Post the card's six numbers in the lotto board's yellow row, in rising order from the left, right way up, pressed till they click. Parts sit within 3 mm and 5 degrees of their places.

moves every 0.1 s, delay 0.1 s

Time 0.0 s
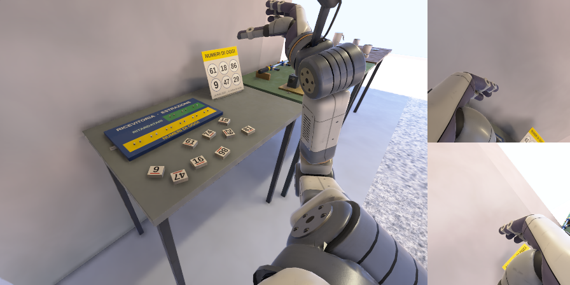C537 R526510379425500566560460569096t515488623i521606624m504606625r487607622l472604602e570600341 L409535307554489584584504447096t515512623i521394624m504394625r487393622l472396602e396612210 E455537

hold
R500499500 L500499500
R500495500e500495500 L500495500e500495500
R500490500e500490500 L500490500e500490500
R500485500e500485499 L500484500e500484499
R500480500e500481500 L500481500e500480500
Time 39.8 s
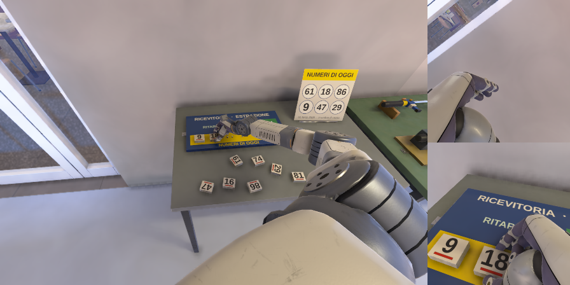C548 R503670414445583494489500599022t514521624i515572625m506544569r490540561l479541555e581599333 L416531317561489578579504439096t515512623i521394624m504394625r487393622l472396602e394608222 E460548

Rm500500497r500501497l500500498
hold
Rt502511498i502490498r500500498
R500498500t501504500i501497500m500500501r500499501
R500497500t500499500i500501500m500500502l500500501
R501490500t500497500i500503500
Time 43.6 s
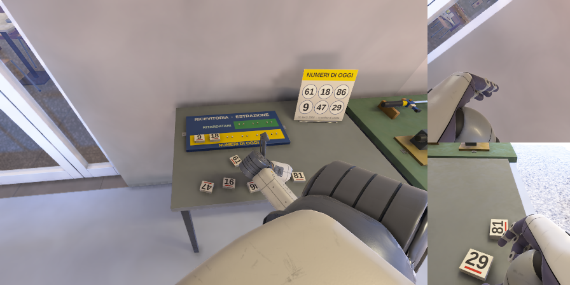C548 R567664361515584553596501472039t515509624i515584625m506543574r490540566l479539559e577632272 L416531317561489578579504439096t515512623i521394624m504394625r487393622l472396602e394609222 E460548

hold
hold
hold
R502502506t500502500i500498500e496502503
R504505512t500507500i501493500m500500499r500500499l500500499e490504505
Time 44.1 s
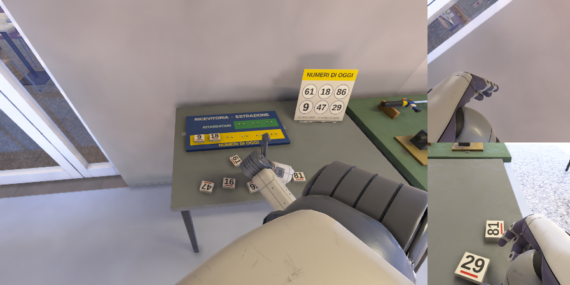C548 R568664360516584552595500469039t515509624i515584625m506543574r490540566l479539559e574633271 L416531317561489578579504439096t515512623i521394624m504394625r487393622l472396602e394608222 E460548

R506511520t500502500i500497500m500500501r499500500l501500500e486505509
R507516524t501507500i501493500m500500499r500500499l500500499e489503513
R506520519t500499500i500501500m500500501r500500501l500500501
R504521511
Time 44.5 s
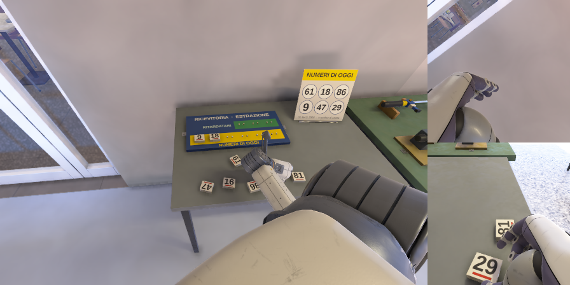C548 R570668367516584552595500469033t515514624i515579625m506543574r490540566l479539559e570634274 L416531317561489578579504439096t515512623i521394624m504394625r487393622l472396602e394608222 E460548

R502517503t500498500
R500511500t500499500
hold
hold
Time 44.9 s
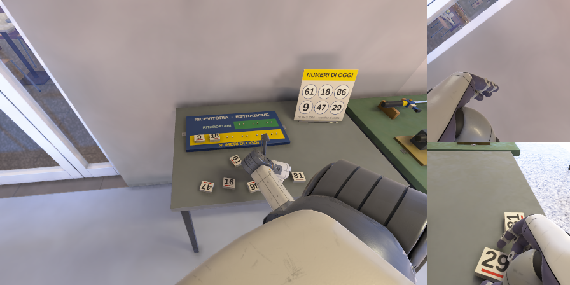C548 R571675370516584552595500469034t515513624i515580625m506543574r490540566l478539560e568635276 L416531317561489578579504439096t515512623i521394624m504394625r487393622l472396602e394609222 E460548

hold
hold
hold
Rt500512500i500489500
Rt500505500i500496500m500500499r500500499l500500499
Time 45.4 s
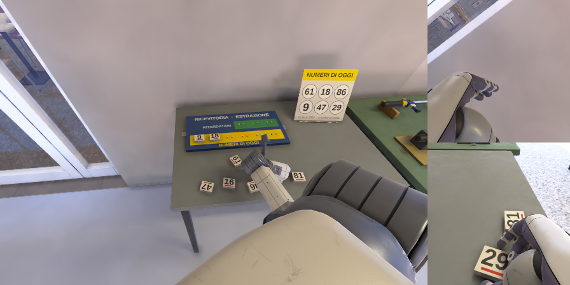C548 R571675370516584552595500470034t515513624i515580625m506543574r490540566l478539560e568635275 L416531317561489578579504439096t515512623i521394624m504394625r487393622l472396602e394609222 E460548

Rt500504500i500497500m500501500
R501500500499500499500i500498500
Rt500507499i500492499m500500499r500500499
R500500500500500500500t500512498i501487498m500500497r500500497l501500497
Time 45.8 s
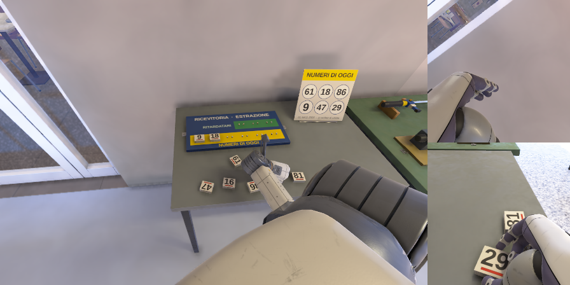C548 R571675370517584552595500470026t515519625i515575625m506544574r490540565l478539559e568635276 L416531317561489578579504439096t515512623i521394624m504394625r487393622l472396602e394609222 E460548

Rt501515497i502486497
R500499500m500500497r500500497
R500492500t501515497i501485497m500500497r500500497l501501498
R499482501500499500500i501485497m500500497l501501498
